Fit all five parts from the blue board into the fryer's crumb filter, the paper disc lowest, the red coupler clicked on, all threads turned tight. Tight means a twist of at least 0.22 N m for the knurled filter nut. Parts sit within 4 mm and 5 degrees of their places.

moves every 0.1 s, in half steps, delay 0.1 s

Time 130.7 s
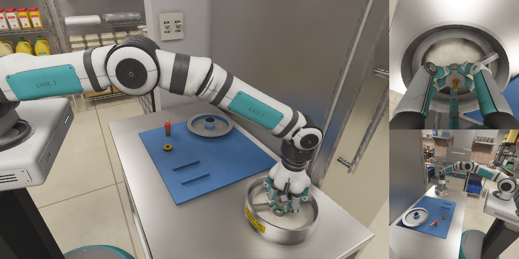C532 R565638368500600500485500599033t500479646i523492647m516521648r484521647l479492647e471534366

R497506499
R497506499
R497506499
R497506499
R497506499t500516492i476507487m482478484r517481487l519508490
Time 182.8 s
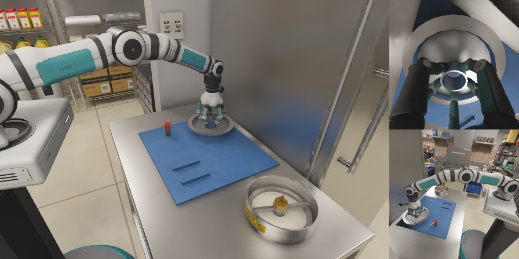C532 R519637489500600500507500400045t500469645i529490646m518525646r482525646l470491646e449538425

R534462405500484500500
R535470400500484500500
R536476397500486500500
R536476397500486500500
R535476398500484500500
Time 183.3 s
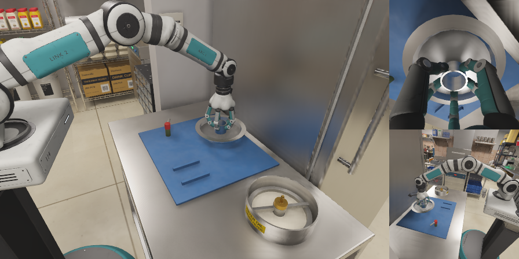C532 R529629463500600500521501402045t500469645i529491646m518525646r482525646l470491646e453521413

R535474398499484498500
R536476397499484498500
R537476399500484500500
R537476399498484501500
R536476397498486501500
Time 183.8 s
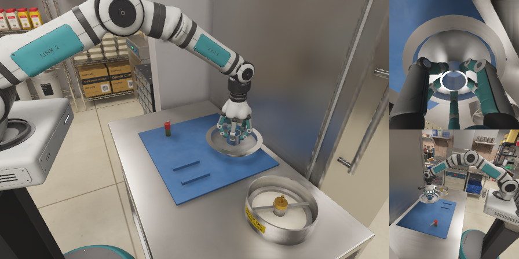C532 R539623436500600501536501407045t500469645i529491646m518525646r482525646l470491646e457513400

R535478398500486500500
R536478397500484500500
R536478397500484500500
R536480397500486500500
R536482397499486498500
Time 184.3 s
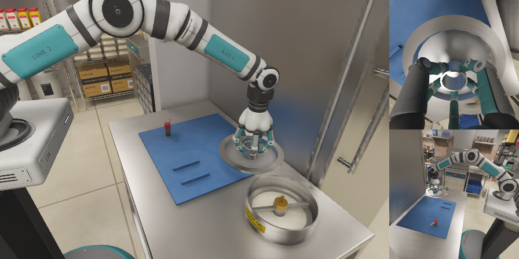C532 R550618408499600501549501413045t500469645i529491646m518525646r482525646l470491646e460511386

R536486397499484498500t500521490l533508481
R536488397500484500500
R536490397500484500500
R534496401500484500500
R531502409499486498500
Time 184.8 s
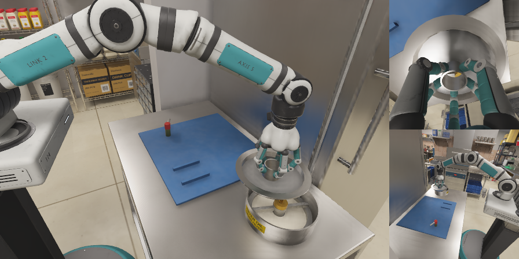C532 R560616380500600501562501421045t500469646i529491646m518525646r482525646l470491647e465515373

R523514434499488498500
R511522462500490500500
R503516485
hold
hold
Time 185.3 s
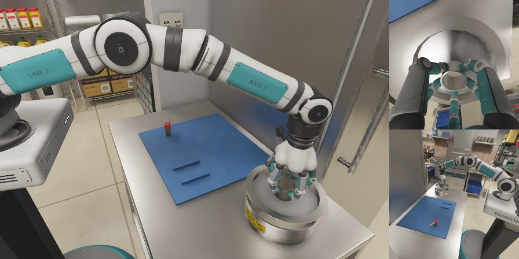C532 R565620368499600501568501427045t500469646i529491646m518525646r482525646l470491647e468523366

hold
hold
hold
R498496501
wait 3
R497498499
R497502499
R498506501
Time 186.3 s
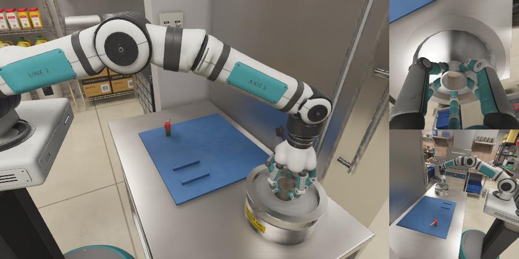C532 R565621368500600500568500427045t500469646i529491646m518525646r482525646l470491647e468523366

R498508501
R497508499
R497506499
R497506499
R497506499
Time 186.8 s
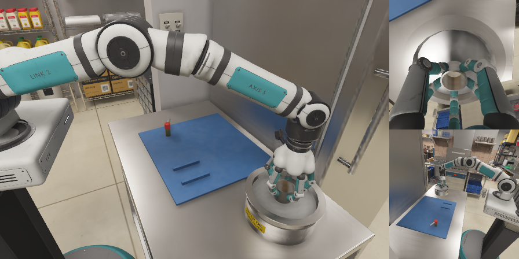C532 R565624368500600500568500427045t500469646i529491646m518525646r482525646l470491647e469525367

R497508499
R497508499
R497506499
R499506498
R499506498
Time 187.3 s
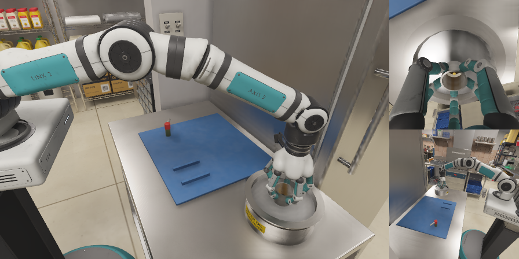C532 R565627368500600500568501427045t500469646i529491646m518525646r482525646l470491647e469527367

R497506499
R497506499
R497508499
R497508499
R497506499
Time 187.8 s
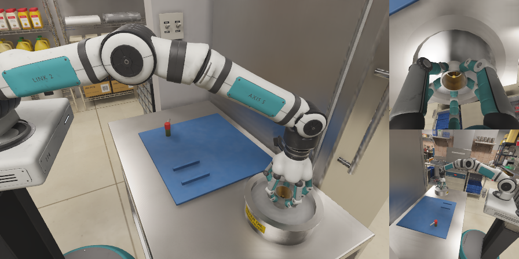C532 R565630368500600500568500427045t500469646i529491646m518525646r482525646l470491647e470529367

R497506499t500512495i482505492m489486492r510484492l520504491
Rt500501500i498501500m499498500r501498500l502501500
Rt500499500i501500500m500501500r500501500l499500500
Rm500501500r500501500
Rt500500499i500500499m500500499
Rt500500499i500500499m500500499r500500499l500500499
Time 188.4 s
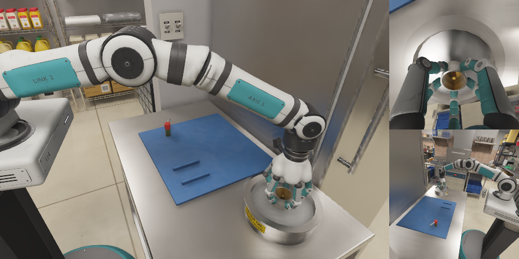C532 R565631368500600500568500427049t500466646i531490647m519526647r481526647l468490647e470530367

Rt500497500i503499500m502502500r498502500l498499500
Rt500497500i503499500l497499500
Rm502502500r498502500
Rt500499500i502499500m502502500r498502500l497499500
Rr499502500
Rt500500501m501502500l499499500
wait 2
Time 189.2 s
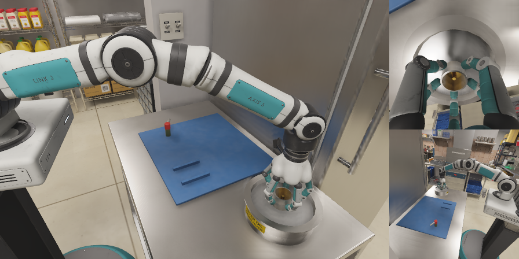C532 R565631368500600500568500427058t500463647i535488646m522530646r478530647l464488647e470530367

hold
R497478499
R497458502
R486444512499494498500
R474444526500488500500t500502500i499501500m500499500r501499500l502501500
R454460549500482500500t500505500i496502500m498497500r503496500l505502500
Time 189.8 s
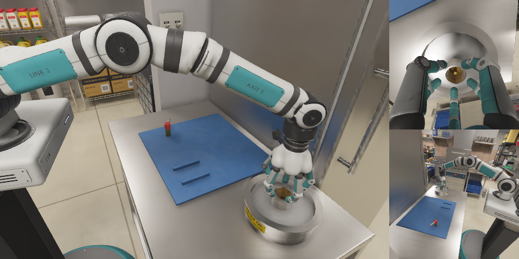C532 R563622370500600500570500429058t500463647i535488646m522530646r478530647l464488647e468524367

R439482567500480500500t500505500
R430494576498478501500t500505500i496501500m498497500r503496500l505502500
R428500577500478500500i496501500m498497500r502497500l504501500
R427504578501478502500m498497500
R427502575501480502500t500503499i497501499m498498499r502497499l504501499
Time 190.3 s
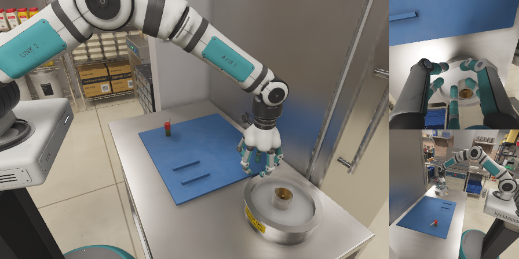C532 R546619389501600500583499444047t500470647i530490646m519527646r482525647l470490647e460506375

R428502577500480500500t500501500i499500500m499498500r501499500l501500500
R428502577500478500500
R428502577501478502500t500499500
R430502576501478502500t500499500
R430502576501480502500
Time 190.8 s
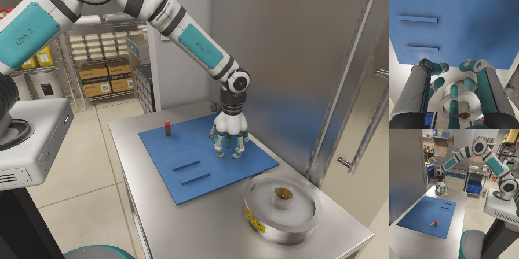C532 R527620411500600500592500462044t500471646i529490646m518525646r483524647l472491647e451496385

R427502575501480502500
R427502575500478500500
R429502574502478499500
R429502574503478501500
R430502576501480502500
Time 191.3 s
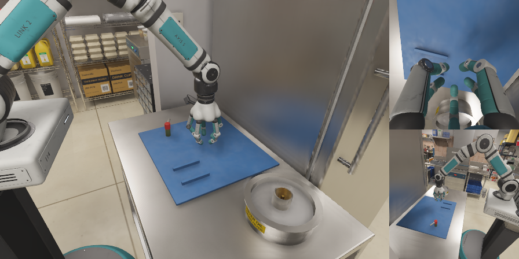C532 R508622432500600500598500481044t500470646i529490646m518524646r483524647l472491647e442490395

R428502577500480500500
R427502575500478500500
R429502574501478502500
R430502576501478502500
R430502576503480501500
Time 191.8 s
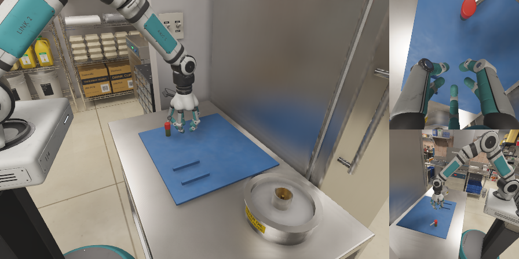C532 R489623453500600499600500501044t500470646i529490646m518524646r483524647l472491647e433489405

R429502574502480499500
R432504570500478500500
R439508567501478502500
R456514548501484502500
R472516527500488500500
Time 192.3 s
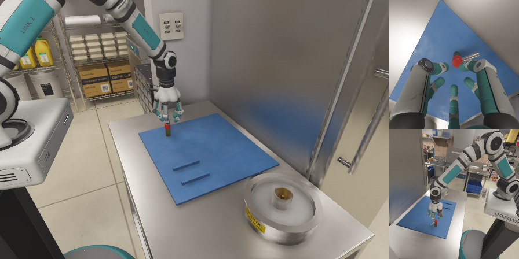C532 R471625473500600499598500521044t500470646i529490646m518524646r483524647l472491647e426490416

R487510510
R496502500503498501500
hold
hold
hold
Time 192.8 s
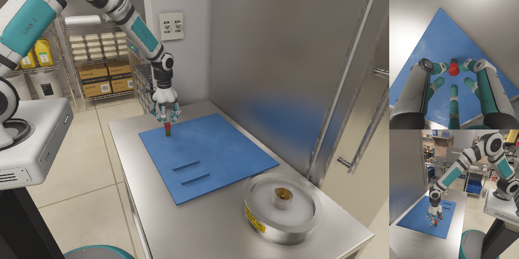C532 R469627476500600500597500525044t500470646i529490646m518524646r483524647l472491647e425492418

hold
R498498497
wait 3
R498510497
R498522497t500501500i499500500m499500500r501499500l502501500
R498530497t500505500i496502500m497497500r503496500l505502500
R499530498t500508500i493503500m495494500r505493500l508503500
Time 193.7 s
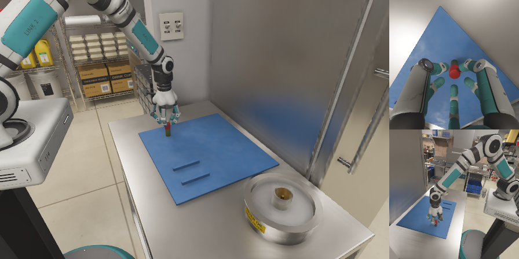C532 R469630476500600500597500525043t500470646i528491646m518524646r483524647l473491647e425493419

R498524497t500511500i490503500m494491500r506491500l511503500
R499516498t500511500i489503500m493491500r507491500l511503500
Rt500505500i491503500m494492500r503495500l506502500
Rt500501500i499501500m500499500r501498499l502501499
R496500497t500513492i483507488m490484488r512483487l519507487
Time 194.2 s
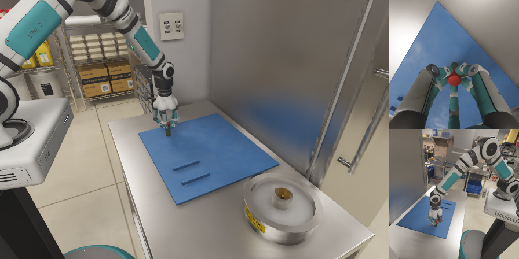C532 R469635476500600500597500525023t500481647i519493648m511517648r488516648l482494648e427497421

Rt500525483i469512474m482472474r521471473l534511473
Rt500528479i464513468m478468468r523468467l537513467
Rt500526481i466513471m480469471r522469470l535512470
R499496498t500523485i470511477m482472476r520473475l531511476
Ri470511476m482472475r520472475l531511475
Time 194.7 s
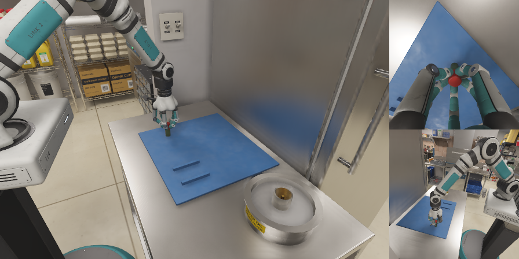C532 R469636475500600500597500525020t500484645i517494645m510516646r490514646l485495646e427497421

Rm482471475
R499494498i469512476r520472474
hold
R499496498
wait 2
R499476498
R502454495500502500500
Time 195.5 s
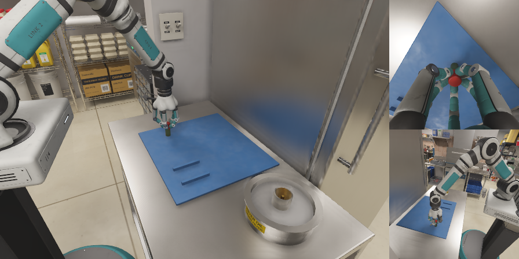C532 R469635475500600500597500525020t500483645i517494645m510516646r490514646l485495646e427497421

R514442481500508500500
R531442462500514500500
R550456442500518500500t500524483i468513473m481469472r521470472l533512473
R562472426500518500500t500527480i464514469m479466467r523468467l536513468
R568482421500518500500t500530477i461515464m477464462r525465462l539514463
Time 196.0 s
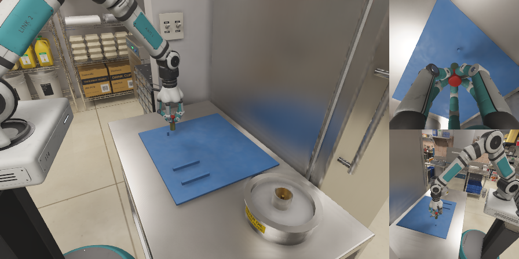C532 R477623466500600500599500514020t500483645i517494645m510516646r490514646l485495646e427489413

R568484421499520498500t500531475i460515461m476463459r526464459l540515460
R567486419499520498500
R567486419500520500500l540515461
R568484421500520500500
R568484421499520498500
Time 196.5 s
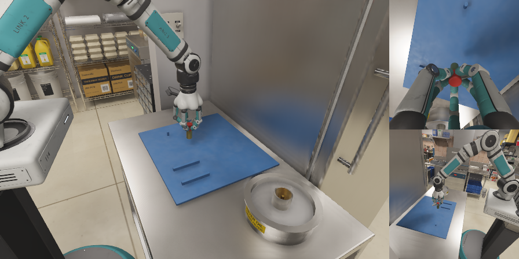C532 R496619445499600500600501495019t500484645i517494645m511516646r490514646l485495645e434487402

R568484421499520498500
R568486421500520500500
R568486421500518500500
R568486421499518498500
R568484421499520498500
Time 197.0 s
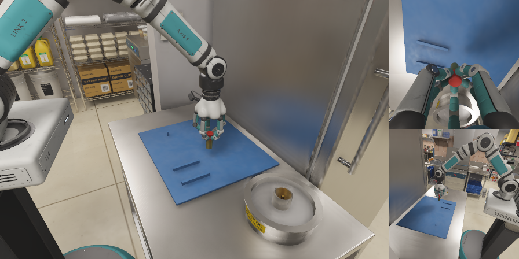C532 R515616423500600500597501477019t500484645i517494645m511516646r490515646l485495645e442489392

R568484421500520500500
R567486419500520500500
R567486419499520498500t500530477i460516461m477462459
R568486421499520498500
R568484421500518500500
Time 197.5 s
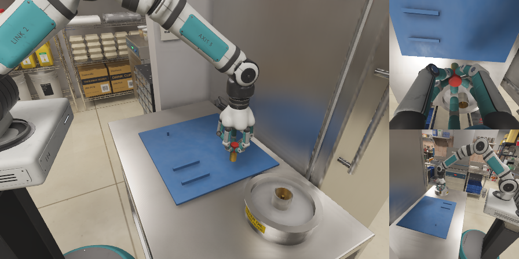C532 R534612402500600500591500459019t500484645i517494645m511516646r490515646l485495645e450494382

R568484421500518500500
R568486421499520498500
R568488421499520498500
R568492421499520498500
R565502424500520500500
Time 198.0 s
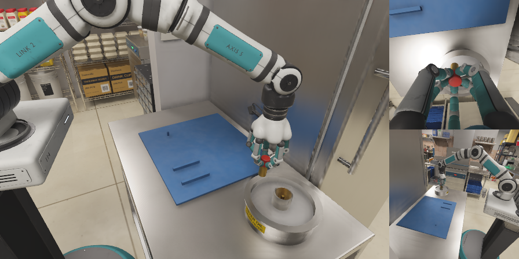C532 R554609381500600500582500443019t500484645i517494645m511516646r490515646l485495645e459504373

R556512432500518500500
R536522454499514498500m477462458l539515462
R517526477499510498500
R503516494499506498500
R500504500
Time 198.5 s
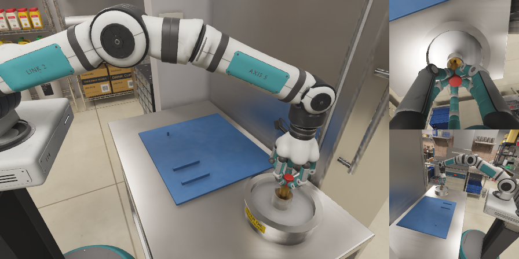C532 R564615368499600500574501432019t500484645i517494645m511516646r490515646l485495645e467520367

hold
R497498499i460517461
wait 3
R496498500
hold
hold
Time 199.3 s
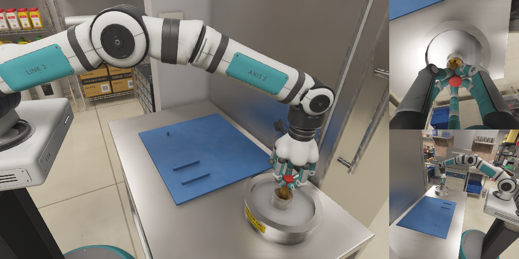C532 R564615368500600500573500432019t500484645i517494645m511516646r490515646l485495645e467520367

hold
R497500499
R498504501
R498508501
R498508501i461518460m477462457l539515463
R497508499
R497506499
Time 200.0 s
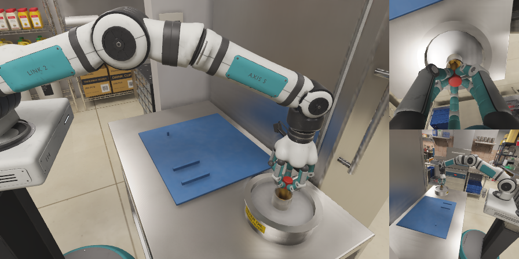C532 R564617368500600500573500432019t500484645i517494645m511516646r490515646l485495645e468521367

R497508499
R499508498
R499508498
R497508499
R497508499
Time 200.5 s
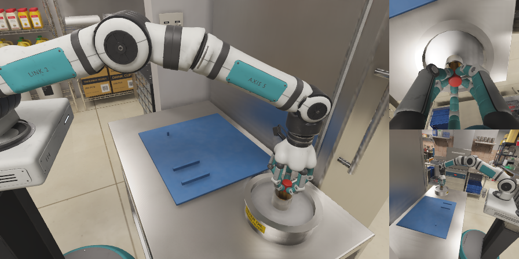C532 R565620368500600500573500432019t500484645i517494645m511516646r490515646l485495645e468523367

R497508499m477461457r525463458
R497508499
R497508499
R497508499
R497510499
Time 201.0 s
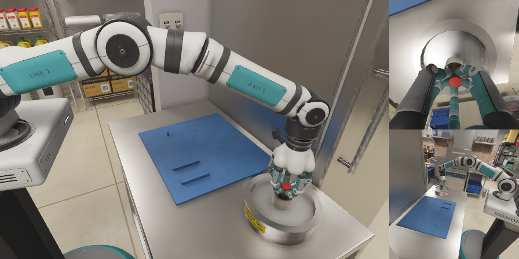C532 R564623368500600500573500432019t500484645i517494645m511516646r490514646l485495645e469524367

R497514499
R497518499
R497524499l538515464
R497528499t500531475i460513461m475464460r526464459l541513459
R497530499
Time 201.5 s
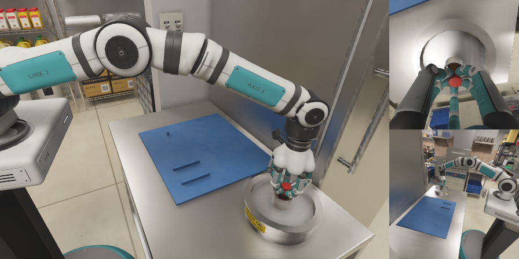C532 R565623368500600499573499432019t500484645i517494645m511516645r490514645l485495645e469525367

hold
hold
R495532498
R495534498
R496536497501500502500
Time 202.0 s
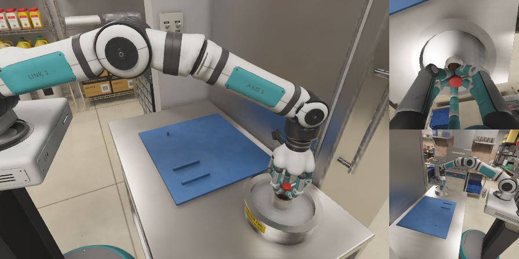C532 R565623368501600499573499432019t500484644i517494645m510516645r490514645l485495645e469526367

R497538499
hold
hold
R497528499
R497516499
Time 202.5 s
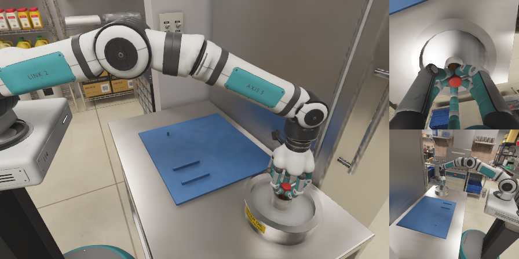C532 R565623368501600500573499432019t500484644i517494645m510516645r490514645l485495645e469526367

R497508499
R497500499
R497496499
R497494499
R497492499
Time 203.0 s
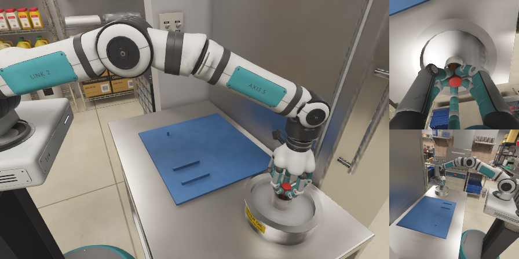C532 R565623368500600500573500432019t500484644i517494645m510516645r490514645l485495645e469525367

hold
hold
R497496499t500517490i476508484m485478484r515479483l524508483
R497498499t500501500i499500500m500499500r500499500l501500500
Rt500499500i501500500m500501500r500501500l499500500
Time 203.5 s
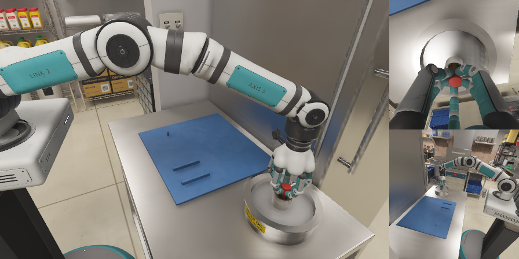C532 R565623368500600500573500432019t500484645i517494645m510516646r490514646l485495645e469524367

hold
Rt500500499m500500499r500500499
Rt500500499i500500499r500500499l500500499
Rt500496499i504499499m503503499r498503499l496499499
R499498498t500489500i510498500m507507500r494508500l489497500
R499482498t500486501i514497501m510510500r492511500l485496500
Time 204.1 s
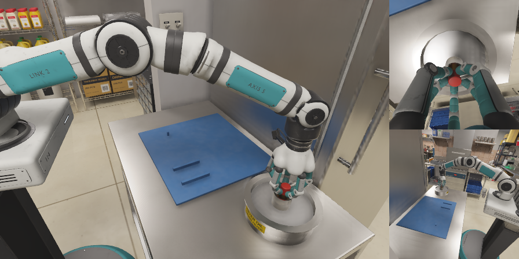C532 R564623368500600500573500432026t500480645i520492645m511519646r488517646l482494646e469524367

R497460499t500491501i510498501m506506501r494508501l489497501
R495434498t500496501i504499501m502502501r497504501l495498501
R488418500
R472412500
R451420498
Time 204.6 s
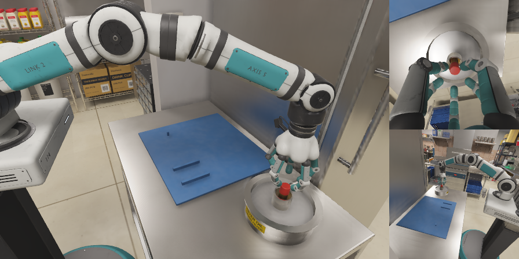C532 R564610368500600500573500432049t500468646i531490646m519526646r481526646l469490646e466517367

R435436498
R427456497
R439472498
R458482498
R478492498
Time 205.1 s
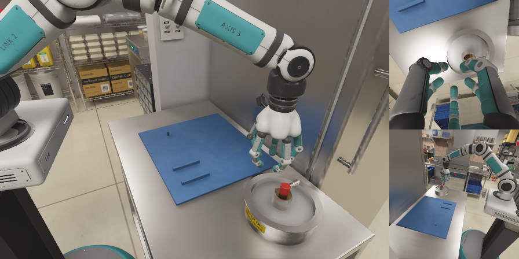C532 R548595368501600500573499432048t500468646i531490646m519526647r481526647l469490646e453495366

hold
hold
hold
R497496499
hold
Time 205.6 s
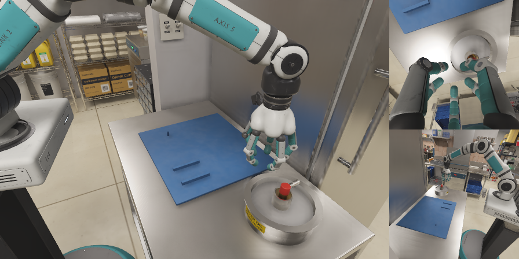C532 R546595368500600500573500432048t500468646i531490646m519526647r481526647l469490646e451493366

R497498499
hold
hold
hold
hold
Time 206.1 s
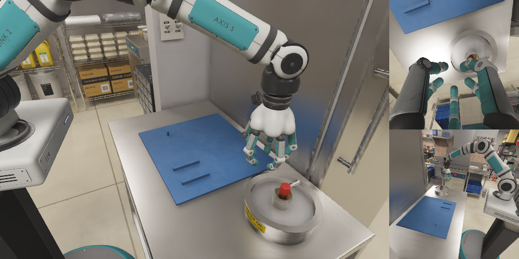C532 R546594368500600500573500432048t500468646i531490646m519526647r481526647l469490646e451493366

hold
hold
hold
hold
hold
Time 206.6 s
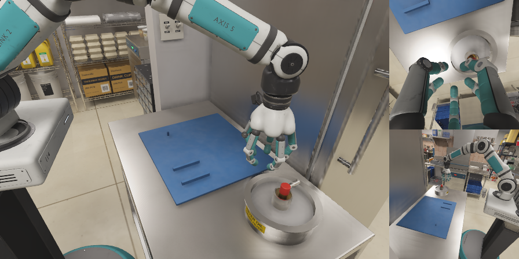C532 R546594368500600500573500432048t500468646i531490646m519526647r481526647l469490646e451493366

done
